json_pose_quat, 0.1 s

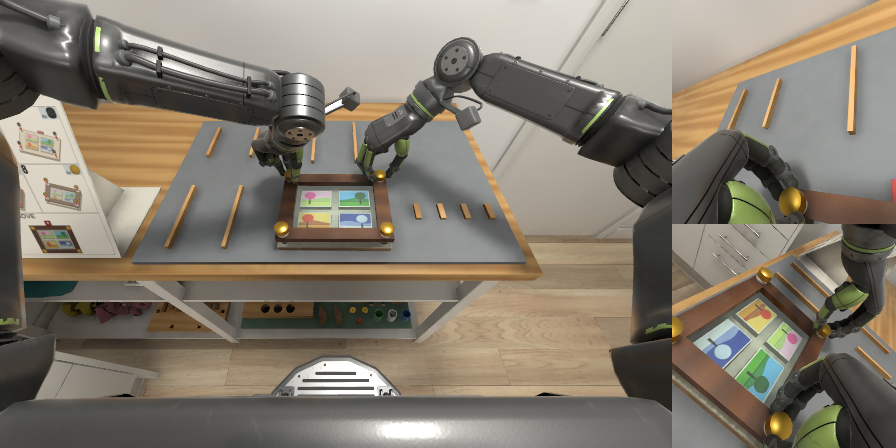R 503 -98 72, -2 -2 -100, -12 99 -1, 18, tips 16 31 124, 23 63 125, 6 65 125, -10 41 57, -22 41 51. L 504 97 74, -1 1 -100, -80 -59 0, 18, tips 15 -30 124, 24 -64 125, 6 -62 124, -10 -40 57, -21 -40 52. Base. Head 0 54. Camera 96 -1 452, 59 0 -81, 0 -100 0
{"right": {"position": [0.503, -0.098, 0.072], "rotation": [0.008, 0.058, -0.998, 0.007], "gripper": 0.018, "thumb": [0.016, 0.031, 0.124], "index": [0.023, 0.063, 0.125], "middle": [0.006, 0.065, 0.125], "ring": [-0.010, 0.041, 0.057], "little": [-0.022, 0.041, 0.051]}, "left": {"position": [0.504, 0.097, 0.074], "rotation": [0.001, -0.893, 0.450, 0.005], "gripper": 0.018, "thumb": [0.015, -0.030, 0.124], "index": [0.024, -0.064, 0.125], "middle": [0.006, -0.062, 0.124], "ring": [-0.010, -0.040, 0.057], "little": [-0.021, -0.040, 0.052]}, "base": [0.000, 0.000, 0.000], "head": [-0.003, 0.942]}

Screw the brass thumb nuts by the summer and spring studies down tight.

{"right": {"position": [0.503, -0.098, 0.071], "rotation": [0.006, -0.147, -0.989, 0.005], "gripper": 0.003, "thumb": [0.018, 0.049, 0.118], "index": [0.022, 0.056, 0.123], "middle": [0.006, 0.055, 0.122], "ring": [-0.010, 0.043, 0.056], "little": [-0.021, 0.041, 0.051]}, "left": {"position": [0.503, 0.097, 0.074], "rotation": [0.002, -0.788, 0.616, 0.006], "gripper": 0.003, "thumb": [0.017, -0.050, 0.117], "index": [0.022, -0.053, 0.122], "middle": [0.006, -0.055, 0.122], "ring": [-0.010, -0.041, 0.057], "little": [-0.021, -0.041, 0.051]}, "head": [0.000, 0.941]}
